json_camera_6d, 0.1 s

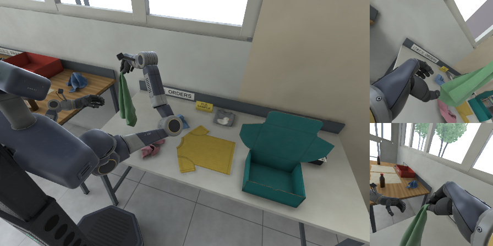R -319 -270 977, -55 48 69, -32 -88 36, 0, tips 14 40 126, 21 51 126, 3 50 126, -13 47 121, -28 49 110. L -521 -120 1156, 96 28 -1, -20 64 -74, 50, tips 15 -14 125, 21 -79 125, 4 -79 125, -13 -80 122, -28 -81 109. Base. Camera 923, 4 -75 -66
{"right": {"position": [-0.319, -0.270, 0.977], "rotation": [-0.771, 0.025, -0.636, -0.322, -0.878, 0.355], "gripper": 0.000, "thumb": [0.014, 0.040, 0.126], "index": [0.021, 0.051, 0.126], "middle": [0.003, 0.050, 0.126], "ring": [-0.013, 0.047, 0.121], "little": [-0.028, 0.049, 0.110]}, "left": {"position": [-0.521, -0.120, 1.156], "rotation": [0.206, -0.713, -0.670, -0.198, 0.640, -0.742], "gripper": 0.050, "thumb": [0.015, -0.014, 0.125], "index": [0.021, -0.079, 0.125], "middle": [0.004, -0.079, 0.125], "ring": [-0.013, -0.080, 0.122], "little": [-0.028, -0.081, 0.109]}, "base": [0.000, 0.000, 0.000]}

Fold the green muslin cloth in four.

{"right": {"position": [-0.321, -0.271, 0.975], "rotation": [-0.732, 0.098, -0.675, -0.413, -0.851, 0.324], "gripper": 0.000, "thumb": [0.016, 0.054, 0.121], "index": [0.020, 0.043, 0.123], "middle": [0.004, 0.046, 0.124], "ring": [-0.013, 0.047, 0.122], "little": [-0.028, 0.050, 0.110]}, "left": {"position": [-0.521, -0.121, 1.155], "rotation": [0.205, -0.713, -0.670, -0.198, 0.641, -0.742], "gripper": 0.050, "thumb": [0.015, -0.014, 0.125], "index": [0.021, -0.079, 0.125], "middle": [0.004, -0.079, 0.125], "ring": [-0.013, -0.080, 0.122], "little": [-0.028, -0.081, 0.110]}, "base": [0.000, 0.000, 0.000]}
